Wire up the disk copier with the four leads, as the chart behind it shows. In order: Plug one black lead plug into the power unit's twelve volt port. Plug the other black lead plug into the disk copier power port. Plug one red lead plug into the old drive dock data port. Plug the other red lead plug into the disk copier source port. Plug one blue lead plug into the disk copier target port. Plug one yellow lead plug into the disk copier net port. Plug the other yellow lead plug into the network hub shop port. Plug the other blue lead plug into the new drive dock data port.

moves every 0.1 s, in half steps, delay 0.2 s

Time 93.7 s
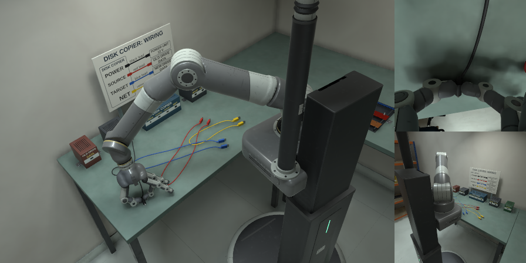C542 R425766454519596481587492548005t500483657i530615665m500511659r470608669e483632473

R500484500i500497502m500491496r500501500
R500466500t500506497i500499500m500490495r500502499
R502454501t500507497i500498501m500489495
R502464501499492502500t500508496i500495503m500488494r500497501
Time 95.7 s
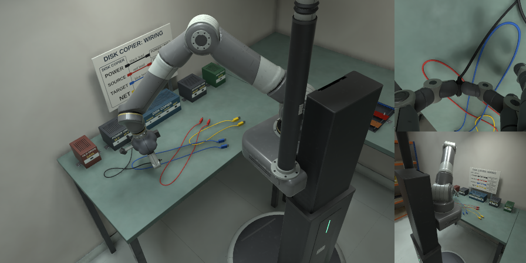C542 R436750495514599511448498585004t500484658i530596676m500511661r470596676e497613491

R510502575506436502500
R510504575506438502500
R510502577505438504500
R510502577504438506500
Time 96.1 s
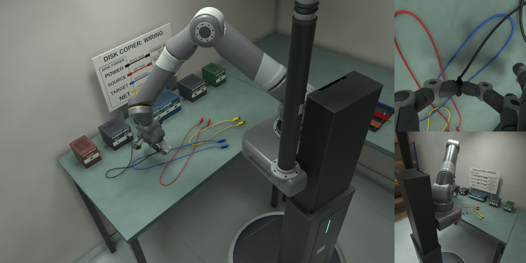C542 R438751512504598519414494550004t500484658i530596676m500511661r470596676e501610498

R512502578504438506500
R512504578504440506500
R509504579504440506500
R509504579504440506500
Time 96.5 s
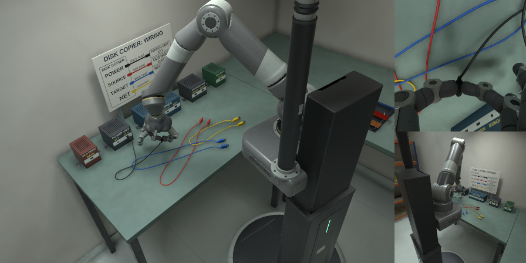C542 R440752529491597521401490505004t500484658i530596676m500511661r470596676e508608508

R510504577502442507500
R509504573500444506500
R508504570501450504500
R507502566501464504500
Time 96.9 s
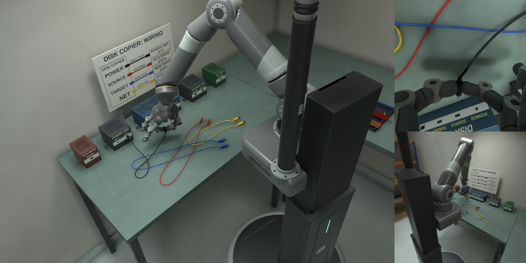C542 R441753546479596515409486460004t500484658i530596676m500511661r470596676e518609524

R507502555498476506500
R503504528486484516500
R497506501475488525500t500512493i500498501m500481488r500498501e581544586
R492506493469490530500t500513492m500480487e589562592
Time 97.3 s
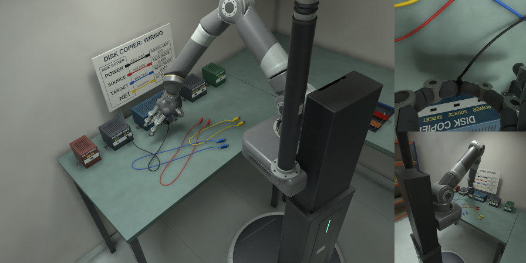C542 R442754556470595506421479442004t500484658i530596676m500511661r470596676e530615541

R484506492468490531500m500479486r500499500e598592599
R473510497468490531500e599616595
R468512502466490531500e582634581
R461514504466490531500e561642563
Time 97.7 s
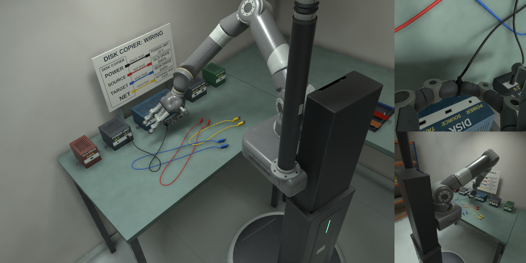C542 R438755554451585483433450444004t500484658i530594677m500511661r470594676e549633560

R454516504469490530500e542644546
R463514504478494522500e521610526
R478508507488498511500e503556510
R490500505t500512493m500481488
